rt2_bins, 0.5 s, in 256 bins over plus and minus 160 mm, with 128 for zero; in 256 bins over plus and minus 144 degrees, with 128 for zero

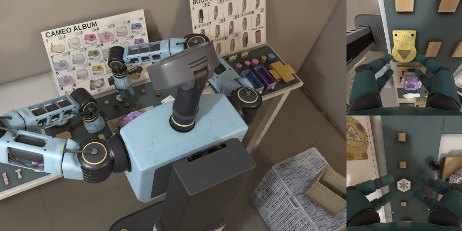R 510 -32 31, 0 -14 -99, -100 0 0, 34, tips 19 -25 110, 19 25 110, -19 25 110, -19 -25 110. L 330 140 80, 0 -21 -98, 100 0 0, 48, tips 19 32 131, 19 -32 131, -19 -32 131, -19 32 131. Base. Camera -371 351 1204, 48 -36 -80, -46 -88 12

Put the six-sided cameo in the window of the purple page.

0 128 127 128 128 128 128 176 128 128 128 128 128 128 128 128 128 128 128 128 128 128 125 128 128 128 144 128 128 128 128 128 128 128 128 128 128 128 128 128 128 128
